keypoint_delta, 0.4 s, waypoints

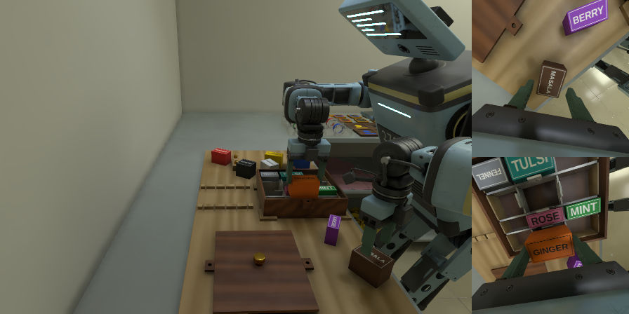R 211 386 754, 0 100 -1, 100 0 3, 80. L 317 413 503, 0 100 0, 83 0 56, 64. Base. Camera 511, 1 39 92, 100 -2 0

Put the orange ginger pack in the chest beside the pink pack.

R499537500504499500495500500 L500500500 B501500500
